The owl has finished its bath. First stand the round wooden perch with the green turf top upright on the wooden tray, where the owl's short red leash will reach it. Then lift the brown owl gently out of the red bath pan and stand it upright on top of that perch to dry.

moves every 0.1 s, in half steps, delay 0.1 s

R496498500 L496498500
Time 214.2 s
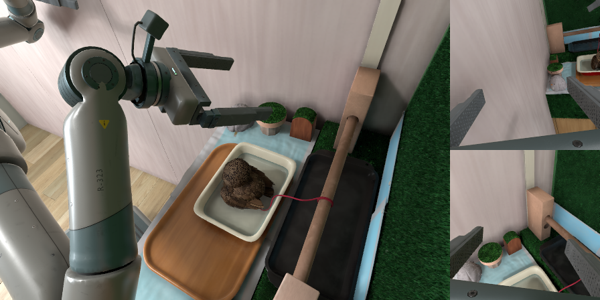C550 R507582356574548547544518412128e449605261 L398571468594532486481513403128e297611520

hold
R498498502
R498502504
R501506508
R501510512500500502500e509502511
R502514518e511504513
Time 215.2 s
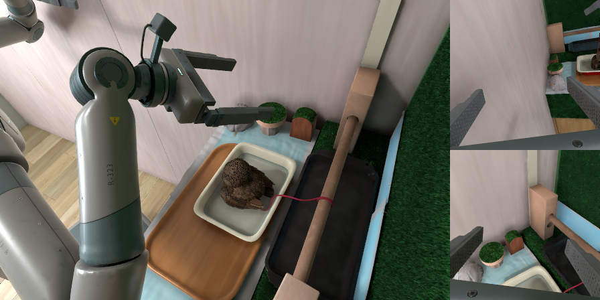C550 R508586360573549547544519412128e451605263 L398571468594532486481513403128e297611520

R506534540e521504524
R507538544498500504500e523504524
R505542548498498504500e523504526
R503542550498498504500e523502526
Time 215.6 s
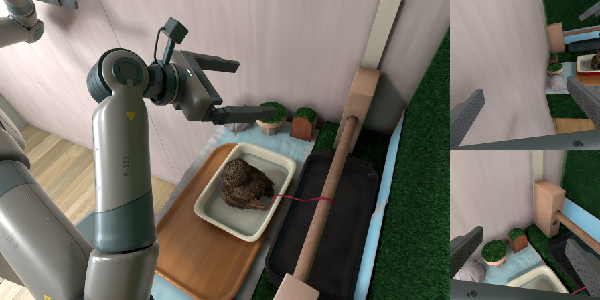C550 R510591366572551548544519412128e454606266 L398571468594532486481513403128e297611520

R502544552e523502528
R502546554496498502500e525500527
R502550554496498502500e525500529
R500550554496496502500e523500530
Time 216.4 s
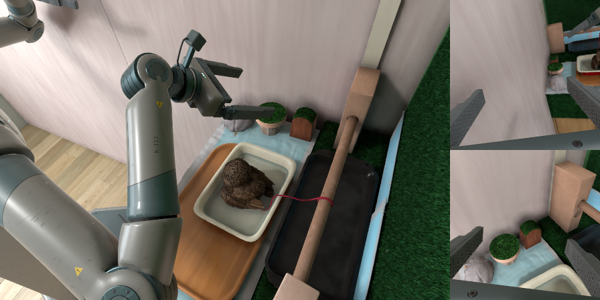C550 R511606382569555547546518413128e461607274 L398571468594532486481513403128e297611520

R493550547494496499500e523494530
R493550545494496499500e523490530
R490548541492496499500e523490528
R492548537492496497500e521490526
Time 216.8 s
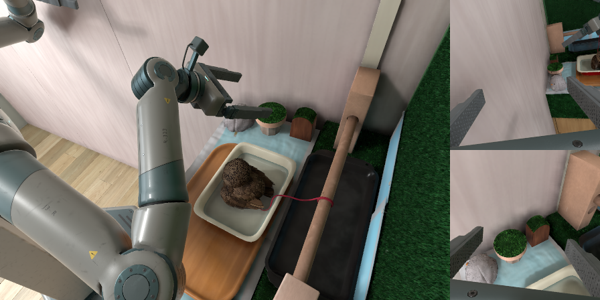C550 R511614390568556546547514413128e464606279 L398571468594532486481513403128e297611520

R492546533492496497500e519490524
R491546529494496497500e516488522
R491542527494496497500e516488520
R490540523494496497500e514490521
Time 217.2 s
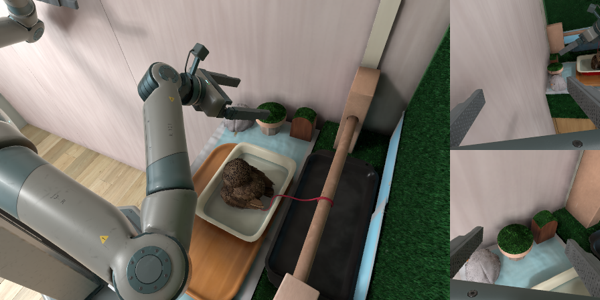C550 R510622395569557545549509413128e467604283 L398571468594532486481513403128e297611520

R492538519493496495500e512492519
R492534515494496497500e512488517
R493532513494498497500e512492515
R493528511494498497500e512490515
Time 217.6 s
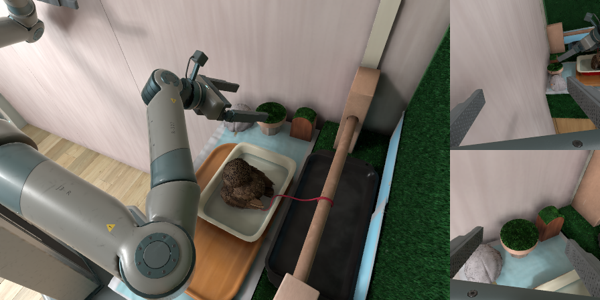C550 R509628399569557544551505414128e469602285 L398571468594532486481513403128e297611520

R493526509496498496500e509492513
R493522507496498496500e509490511
R494518505
R496512502496498498500
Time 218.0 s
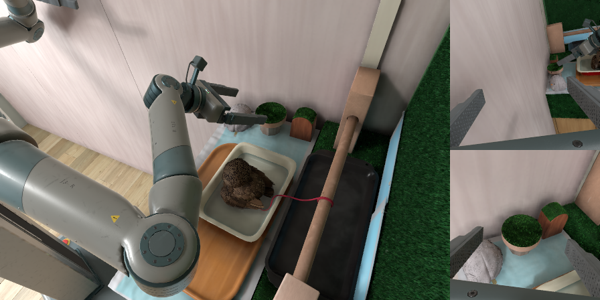C550 R508633400570557543552502414128e471600287 L398571468594532486481513403128e297611520

R496510502
hold
hold
hold
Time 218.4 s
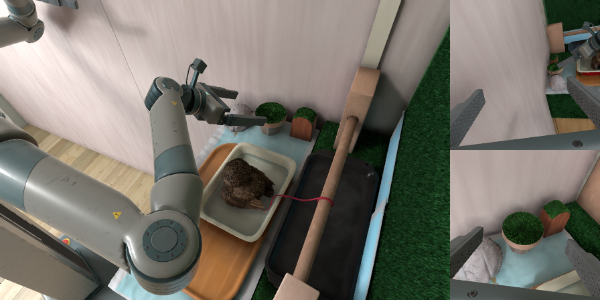C550 R508635401570558543552500415128e471600288 L398571468594532486481513403128e297611520

hold
hold
hold
R496496498
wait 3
R504506504500498500486
R513516509498498502500
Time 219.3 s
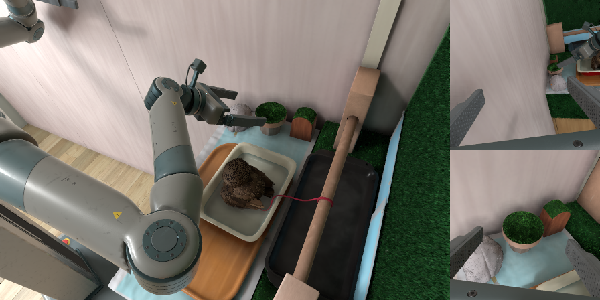C550 R508635401570558543552500415128e471600288 L398571468594532486481513403128e297611520

R528532517496496504500
R543544526496496504500
R552552533496494504500
R556556534
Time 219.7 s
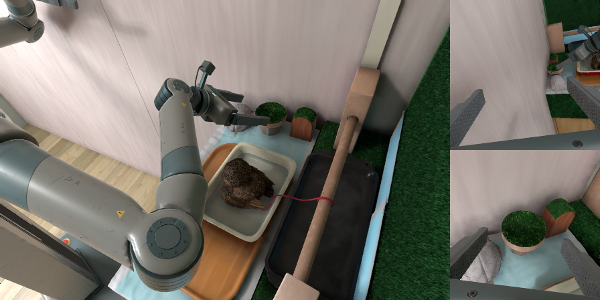C550 R513641404567560543554500416114e472603290 L398571468594532486481513403128e297611520

R554554536498496502500
R552550533e508528537
R545542529
R537534524500500500500
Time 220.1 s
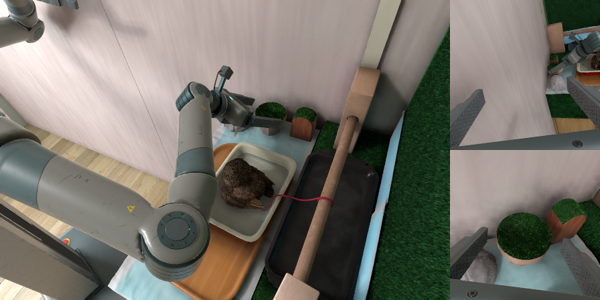C550 R521648409566561544556500417114e472606294 L398571468594532486481513403128e297611520

R530526521
R524522516
R515514510
hold
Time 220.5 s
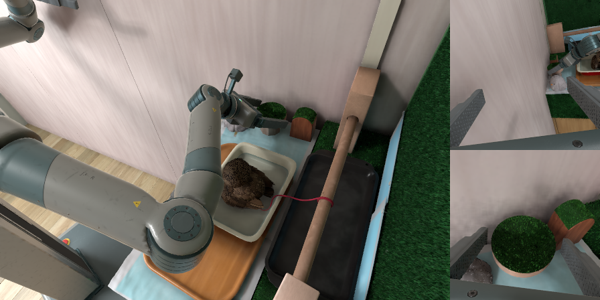C550 R526653412566561544555500417114e473609297 L398571468594532486481513403128e297611520

hold
R498498500500500500473
hold
R498496500
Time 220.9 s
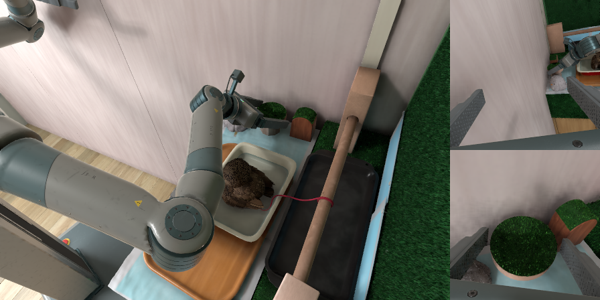C550 R527654413566561544556500417097e473610298 L398571468594532486481513403128e297611520

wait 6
R498494500
hold
hold
R498494500 L496496498
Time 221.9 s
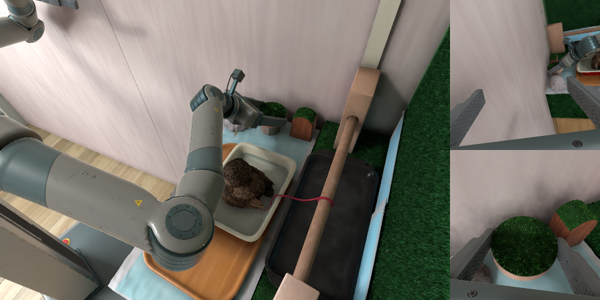C550 R527654413566562544555500417095e473610299 L398571468594532486481513403128e297611520

R498486498e500492504 L496488498e500494498
R498476498e500480504 L496476498e500482498
R498460498e500464504 L498462498e500468498
R498448498e500452504 L498450498e500454498
R498434498e502442504 L498438498e502442500
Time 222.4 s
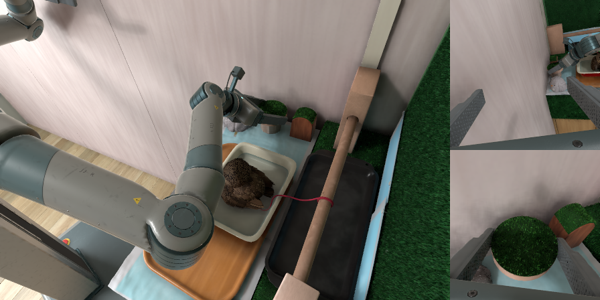C550 R527650413566561544555500417095e473605298 L398567468594532486481513403128e297607520

R498422500e502436504 L496424500e504430504
R496422500e502436504 L496426500e504432502
R496424500e502436504 L496426500e502432502
R496432498e500438504 L496434500e502438500
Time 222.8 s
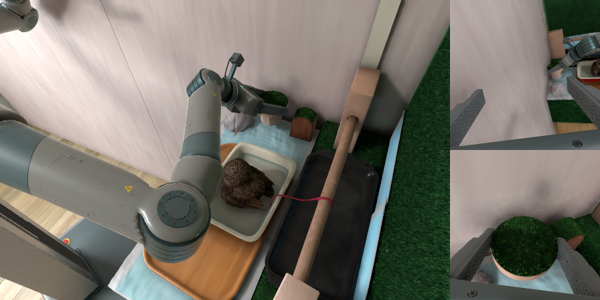C550 R527639413566561544555500417095e473595299 L398556468594532486481514403128e297596520

R496436498e500442504 L496438500e500442498
R496438498e500442504 L496440500e500444498
R496436500e500442504 L496438498e500444498
R498434500e500440504 L496436498e500442500
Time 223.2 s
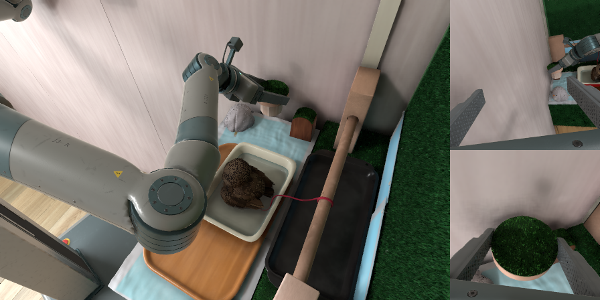C550 R527631413566561544555500417095e473588298 L398548468594532486481513403128e298589520

R498434500e500440504 L498436498e500440500
R498434500e500440504 L498436498e500440500
R498436498e500440504 L498438500e500442498
R496434498e500440504 L496436500e500442498
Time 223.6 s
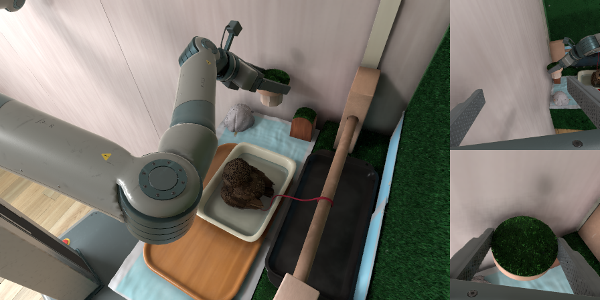C550 R527622413566561544556500417095e473579298 L398539468594532486481513403128e298580520

R496434498e500440504 L496436500e500442498
R496436500e500440504 L496436498e500442498
R498434500e500440504 L496436498e498440498
R498436500e500438504 L496436498e498442498
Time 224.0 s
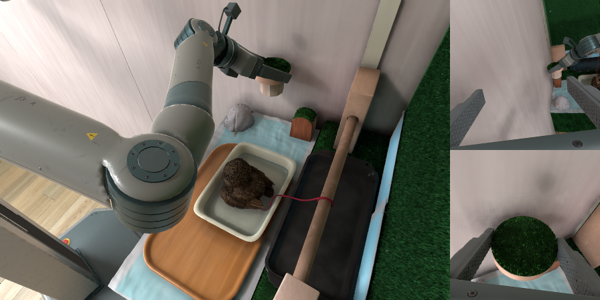C550 R527612413566561544555500417095e473569298 L399529468594532486481513403128e298570520

R498438498e500440504 L496440498e496446496
R496448498e500446504 L496450498e494454497
R496460498e500462504 L496464498e494468497
Re501478506 L496478498
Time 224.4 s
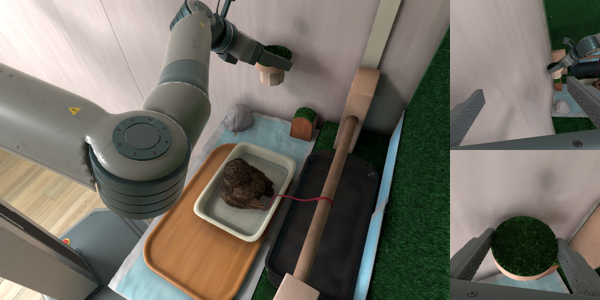C550 R527603413566561544555500417095e473560298 L398520468594532486481513403128e297561520

hold
hold
hold
hold
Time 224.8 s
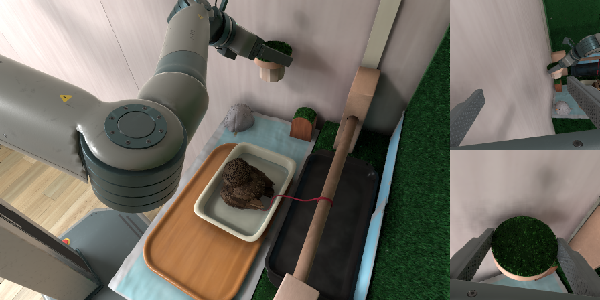C550 R527601413566562544555500417095e473557298 L398518468594532486481513403128e297559520

hold
R492496485500502500500
R486500467500506500500
R475504438500510500500
R465508413500514500500
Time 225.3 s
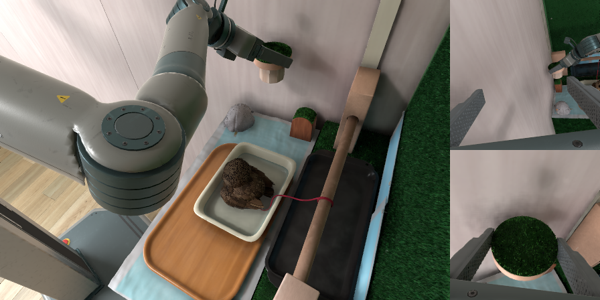C550 R526601410566562543554500416095e473556297 L398518468594532486481513403128e297558520

R456512388500518498500
R450514371500522498500
R447516361500524500500
R446516357500524500500 L496498500
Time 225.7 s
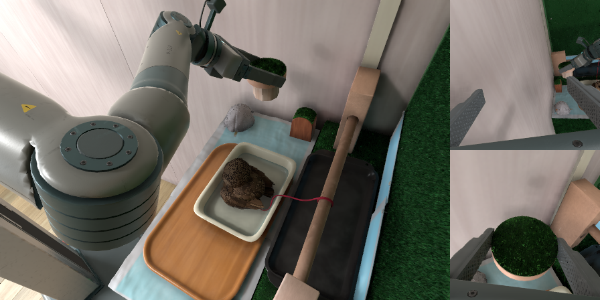C550 R519604391571561535545500411095e468549283 L398518468594532486481513403128e297558520

R444516357500524500500
R444516355500524500500
R444516355500524500500
R444516355500526500500
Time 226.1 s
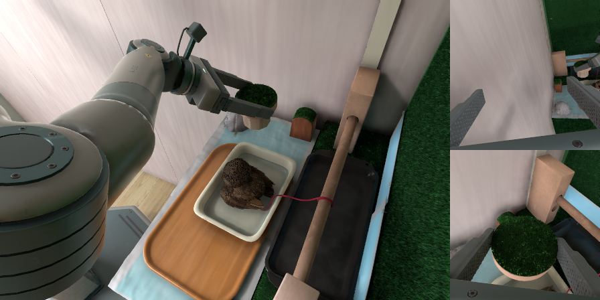C550 R513607372574561528535500406095e464540274 L398518468594532486481513403128e297559520

R444516353498526500500
R444516355498526500500
R444516353498524500500
R442518355500524500500
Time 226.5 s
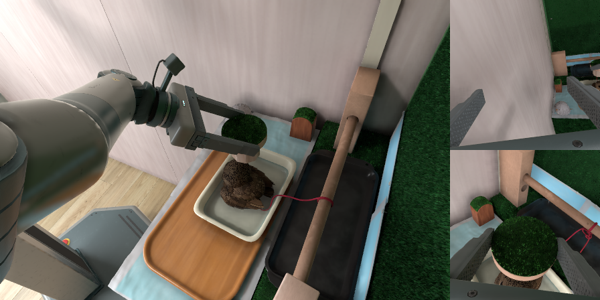C550 R505610350577561518522500402095e460526267 L398518468594532486481513403128e297559520

R442524357500524500500
R445534359500526500500
R447550365498526500500
R450566373498526500500
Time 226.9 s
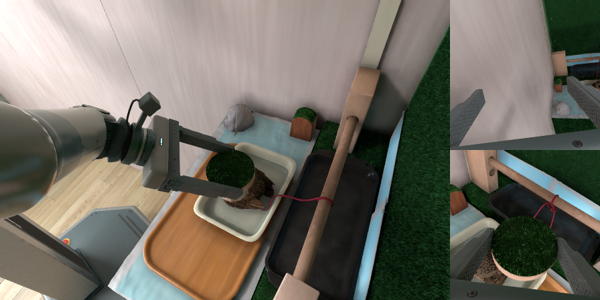C550 R497614328579561508510500400095e457514264 L398518468594532486481513403128e297559520

R456582386498524500500
R461592404500520500500
R470596429500516500500
R479596452
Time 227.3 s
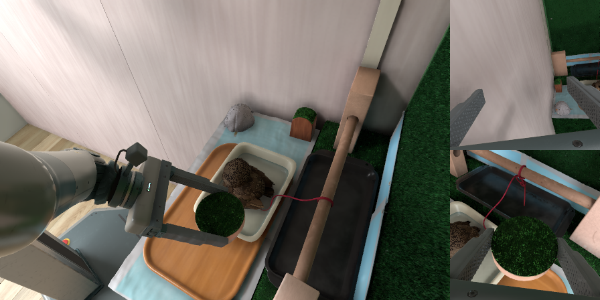C550 R491626311579561498498500400095e457517264 L399518468594532486481513403128e297559520

R485596473
R491594489
R493584495
R496572498
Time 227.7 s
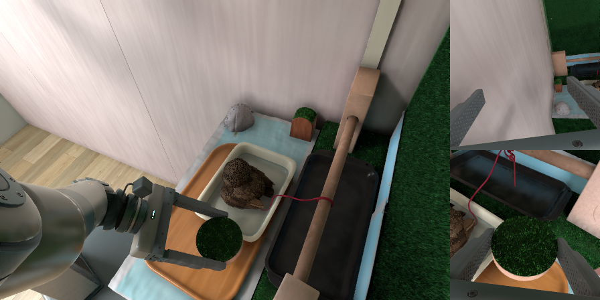C550 R489643307579561496495500400095e458534265 L399518468594532486481513403128e297559520

R496554500
R496540500500500500519
hold
hold
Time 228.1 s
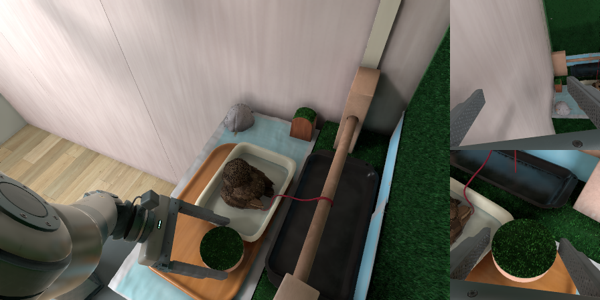C550 R489650307579561496495500400114e457540265 L399518468594532486481513403128e297559520

hold
hold
hold
R488486501
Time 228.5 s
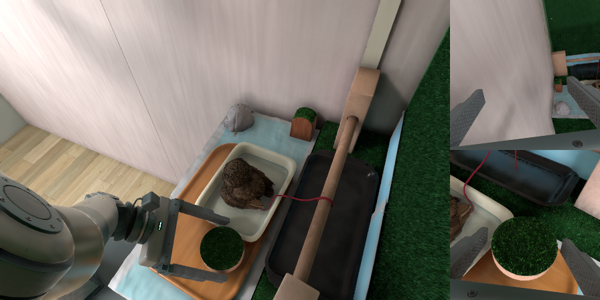C550 R489651307579561496495500400114e457541265 L398518468594532486481513403128e297559520

R480472502500500500514
R468452503
R460436506
R455418515500502500500
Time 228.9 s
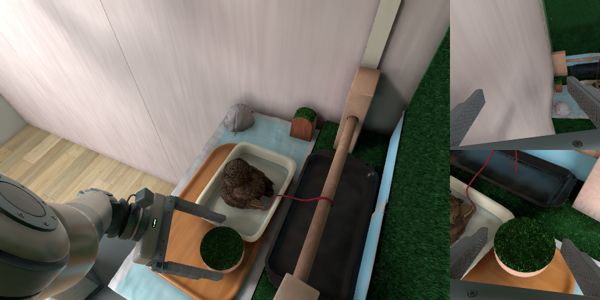C550 R486647307579561496495500400114e457539265 L399518468594532486481513403128e297559520

R457408527
R463414544500506500500
R473432563500510500500
R484458590500516500500
